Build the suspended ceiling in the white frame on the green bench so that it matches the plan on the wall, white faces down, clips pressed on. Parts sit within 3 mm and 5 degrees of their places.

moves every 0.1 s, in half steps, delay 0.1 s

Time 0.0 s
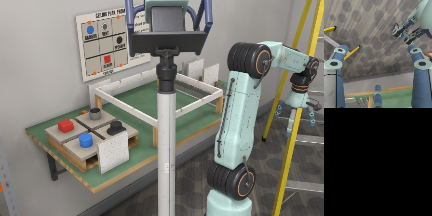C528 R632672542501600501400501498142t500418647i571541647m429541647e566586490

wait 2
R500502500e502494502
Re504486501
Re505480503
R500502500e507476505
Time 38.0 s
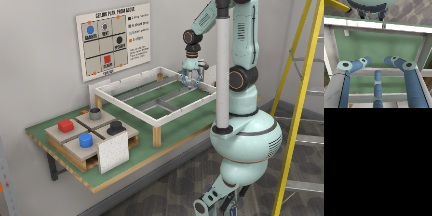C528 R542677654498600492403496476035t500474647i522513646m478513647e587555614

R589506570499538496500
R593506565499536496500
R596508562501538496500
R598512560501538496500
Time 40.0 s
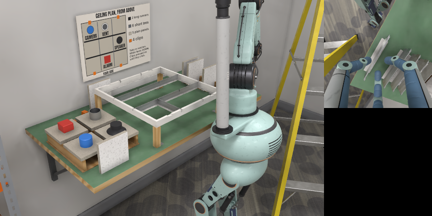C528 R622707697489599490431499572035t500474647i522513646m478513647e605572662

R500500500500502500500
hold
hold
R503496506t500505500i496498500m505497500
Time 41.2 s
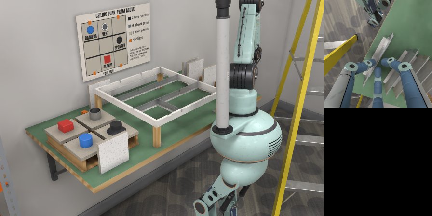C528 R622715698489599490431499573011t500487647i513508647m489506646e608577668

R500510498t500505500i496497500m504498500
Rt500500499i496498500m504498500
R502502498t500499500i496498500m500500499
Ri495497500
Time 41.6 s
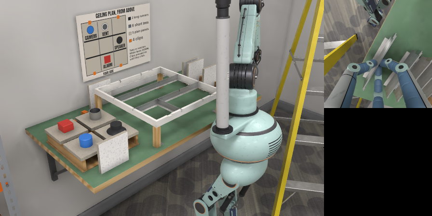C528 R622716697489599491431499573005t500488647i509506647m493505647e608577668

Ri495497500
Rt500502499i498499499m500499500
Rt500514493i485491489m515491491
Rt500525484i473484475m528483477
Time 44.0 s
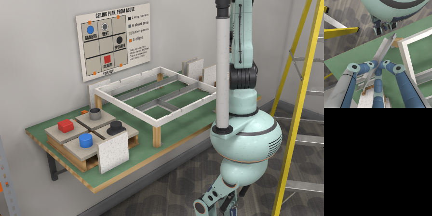C528 R590679676500599486400501509000t500491645i505503645m495504645e586556623

R403468444500454500500
R399476443498452502500
R399484447499452504500
R399486447499454504500
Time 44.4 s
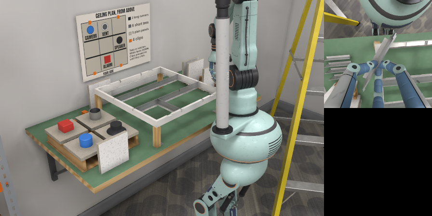C528 R572674665504599487402501479000t500491645i505503645m495504645e587555612

R397488445499456504500
R399492447499456504500
R406498451498458502500
R415504454498464502500
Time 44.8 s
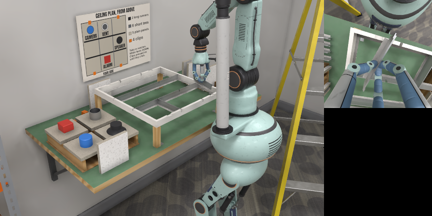C528 R548672652508599490417501444000t500491645i505503645m495504645e590554611

R433516463498472502500
R453526474498480502500
R473534486498488502500
R489532494
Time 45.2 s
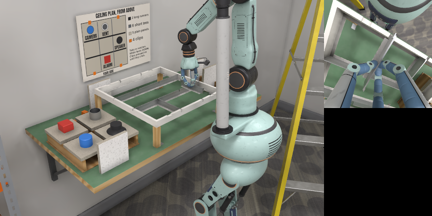C528 R537676646510599491427501432000t500491645i505503645m495504645e585555616

R498520498498500502500
hold
hold
hold
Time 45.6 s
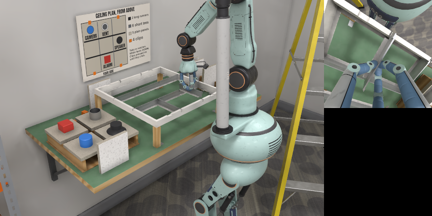C528 R536680646509599490427500431000t500491645i505503645m495504645e582555618

hold
R498502502501500504500
R499506504503502508500
R500510502506502509500
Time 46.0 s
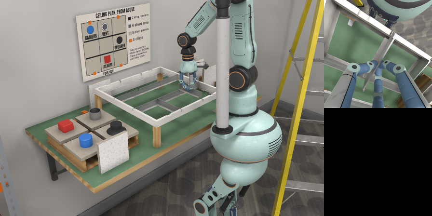C528 R536680646507599491427498432000t500491645i505503645m495504645e582555618

R502510498508500509500
R503508495
R505504495
R504508497495500497500
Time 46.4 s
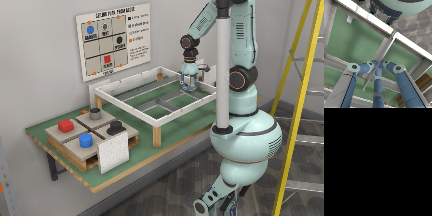C528 R537682646502600494427498432000t500491645i505503645m495504645e584555617

R498512502490500492500
R496518503490500492500
R498522500495500495500
R500522500
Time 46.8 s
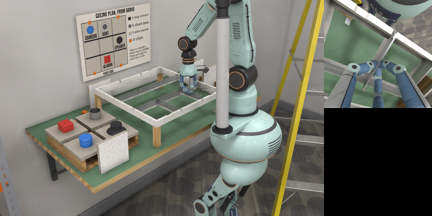C528 R536686646507599489427498432000t500491645i505503645m495504645e577556622

R498520502
R498518502
R500514500
hold
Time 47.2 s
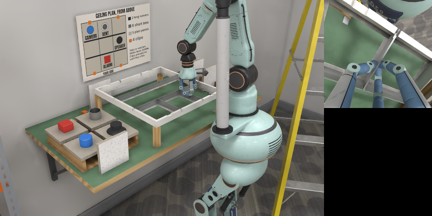C528 R536689646507599489427498432000t500491645i505503645m495504645e574557624

hold
hold
Rt500515491i481489485m519489486
R500500500t500499500i499500500m501500500
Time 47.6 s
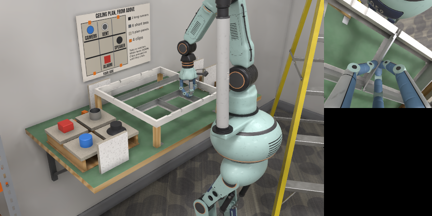C528 R536689646507599489427498432000t500491645i505504645m495504645e574557624

R500498500t500498500i502501500m498501500
R500494500t500497500i503502500m497502500
R500474500t500490500i510505500m491505500
R502456502500502500500t500483500i514507500m486507501
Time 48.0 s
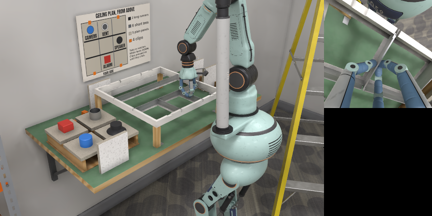C528 R536688646507599489427498432006t500487646i508506646m492506645e575557623

R512456512500508498500t500488501i513507501
R527464526502516498500t500495501m492504501
R545476549504528497500
R562486566506540497500m498501500
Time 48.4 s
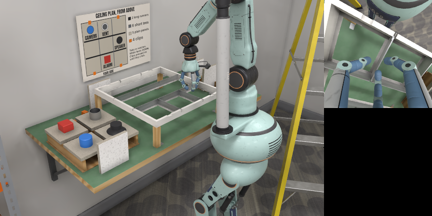C528 R540679650507599489421499439034t500474647i521513647m479512647e582555619

R573494579508548497500i501500500
R580500584508550497500
R582506585508552497500
R580510585508552497500
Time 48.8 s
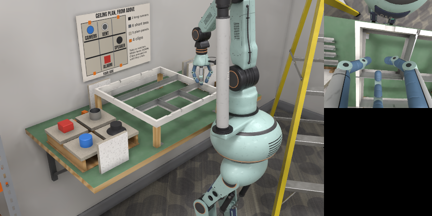C528 R558679670504600491403502475036t500474647i522513647m478513646e583555620

R582514587508554497500
R580522585508554497500
R578532586508554497500
R576540584508554497500
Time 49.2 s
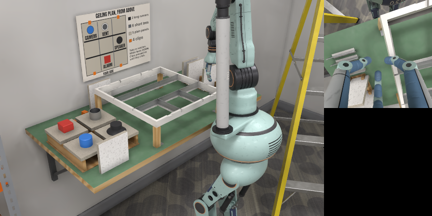C528 R575683689502600494401503515036t500474647i522513647m478513646e582558633

R577548582508556499500
R575552580508554499500
R572554577506552499500
R568554573506550499500
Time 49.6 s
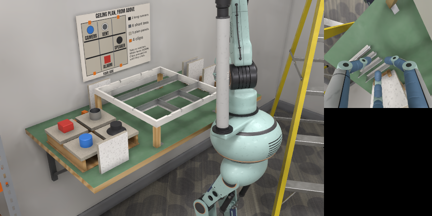C528 R589692704500600497413501549036t500474647i522513647m478513646e585563647

R555554561506542501500
R543552547504532501500
R526548530504520499500
R511538514502510498500
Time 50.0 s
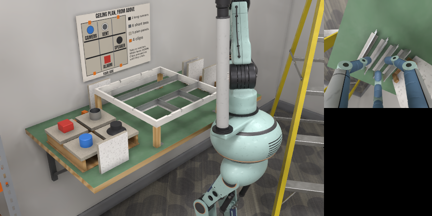C528 R601704717499600500430499572036t500474647i522513647m478513646e591573665

R503520504
R500508500502500500500
hold
hold
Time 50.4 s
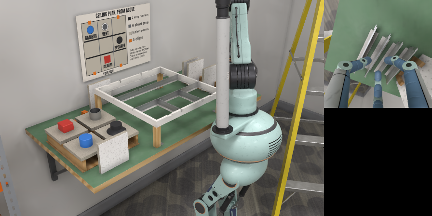C528 R601707718499600500432499573036t500474647i522513647m478513646e592575667

hold
R503504504t500506500i496498500m504497500
R505512505
R505522503t500506500i496497500m504497500
R502530500t500506500i495497500m504498500
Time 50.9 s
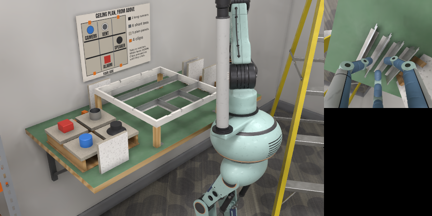C528 R602708718499600500431499573029t500478647i520512647m480511647e592575668

R502532498t500506500m504498500
R500526498t500506500i495498500m504498500
R500518500t500506500i495497500m504498500
R500510500t500506500i495497500m504498500
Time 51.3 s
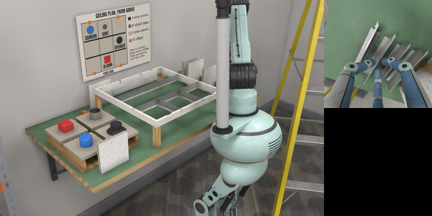C528 R602715718499600500431499573017t500485647i515509647m485509647e593579672

R502504500t500506500i495497500m505497500
R502502498t500506500i495497500m505497500
Rt500500499i499499499m505497499
Rm506496499
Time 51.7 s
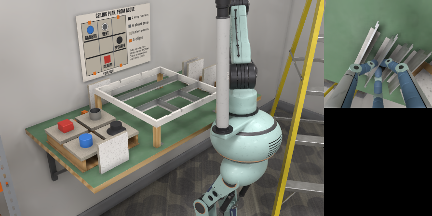C528 R602716718499600501431499573006t500491648i510507648m489507648e593579673

hold
Rm505496499
Rt500508497i492495496m508494495
Rt500520489i478487485m521486483
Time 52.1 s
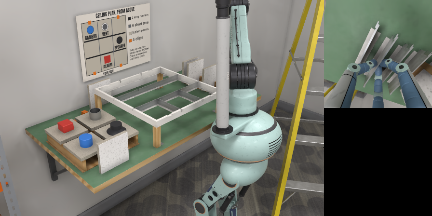C528 R602716718499600501431499573004t500489647i510506646m494505647e593580673

R500496500t500529479i468481471m531480468
R500476498500498500500t500531477i467480468m533479465
R497452496500496500500
R481432487500490500500
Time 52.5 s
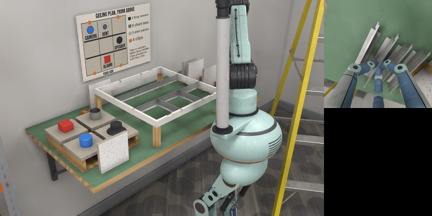C528 R602713718499600501431499572000t500492646i506505644m496505645e592576669

R462422478498482500500
R444418471496474501500
R431420467496468501500
R423424465496464501500
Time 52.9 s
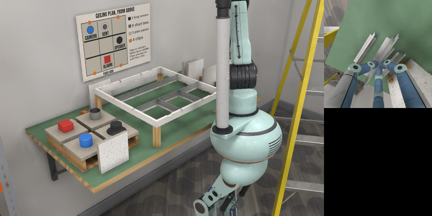C528 R593695712499600500420500560000t500492646i506505644m496505645e586566654

R420428463496462503500
R414432458496462503500
R420444459498466502500
R449468474498478502500
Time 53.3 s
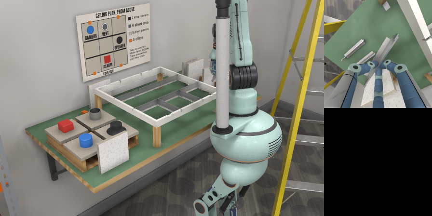C528 R575680703499600498407500536000t500492646i506505644m496505645e582560638

R482490491
hold
hold
R458490479500484500500
